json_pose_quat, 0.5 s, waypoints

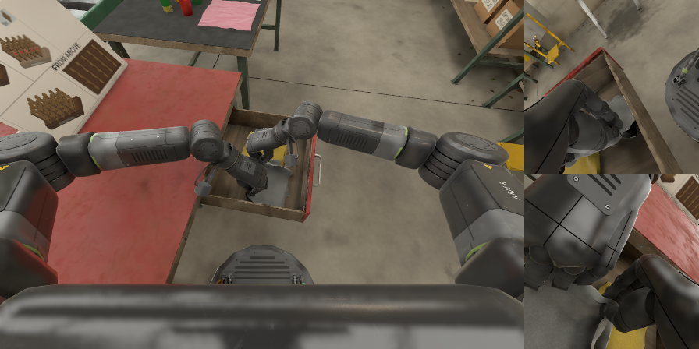R 441 12 756, 0 4 -100, 18 98 4, 0, tips 15 34 124, 21 49 125, 3 48 126, -12 47 122, -27 49 109. L 337 31 757, 1 5 -100, 18 98 5, 0, tips 11 -43 124, 22 -48 125, 5 -53 125, -13 -47 122, -27 -48 109. Base. Head 0 57. Camera 104 1 1309, 46 0 -89, 0 -100 0
{"right": {"position": [0.441, 0.012, 0.756], "rotation": [0.001, 0.089, 0.996, 0.022], "gripper": 0.000, "thumb": [0.015, 0.034, 0.124], "index": [0.021, 0.049, 0.125], "middle": [0.003, 0.048, 0.126], "ring": [-0.012, 0.047, 0.122], "little": [-0.027, 0.049, 0.109]}, "left": {"position": [0.337, 0.031, 0.757], "rotation": [0.001, 0.091, 0.996, 0.025], "gripper": 0.000, "thumb": [0.011, -0.043, 0.124], "index": [0.022, -0.048, 0.125], "middle": [0.005, -0.053, 0.125], "ring": [-0.013, -0.047, 0.122], "little": [-0.027, -0.048, 0.109]}, "base": [0.000, 0.000, 0.000], "head": [0.001, 1.002]}

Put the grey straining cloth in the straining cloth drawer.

{"right": {"position": [0.449, 0.050, 0.720], "rotation": [0.005, 0.089, 0.995, 0.047], "thumb": [0.022, 0.078, 0.099], "index": [0.018, 0.023, 0.110], "middle": [0.006, 0.034, 0.118], "ring": [-0.012, 0.048, 0.122]}, "left": {"position": [0.345, 0.070, 0.720], "rotation": [0.007, 0.091, 0.995, 0.049], "thumb": [0.022, -0.084, 0.096], "index": [0.018, -0.024, 0.112], "middle": [0.005, -0.039, 0.118], "little": [-0.027, -0.049, 0.109]}, "head": [0.004, 1.001]}
